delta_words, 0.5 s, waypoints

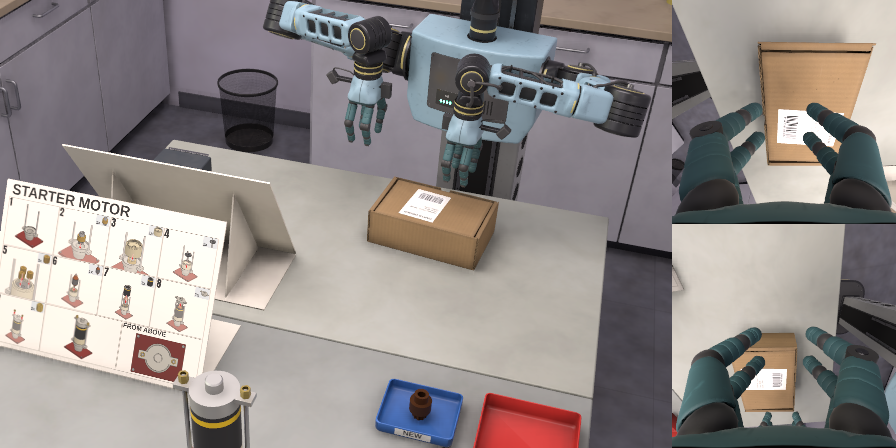R 90 932 1730, 0 100 0, 40 0 92, 45, tips 18 -31 131, 19 30 131, -19 30 131, -19 -30 131. L 289 970 1636, -1 100 0, -40 0 -92, 45, tips 19 31 131, 19 -30 131, -19 -30 131, -19 30 131. Base. Camera 1124, 2 56 83, 100 -3 0

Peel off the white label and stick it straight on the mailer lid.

R right 0 tipnear 1 open 1t500500500i500500500m500500500r500500500 L right 121 up 33 near 46 tipright 1 open 1t500500500i500499500m500499500r500501500 B500500500
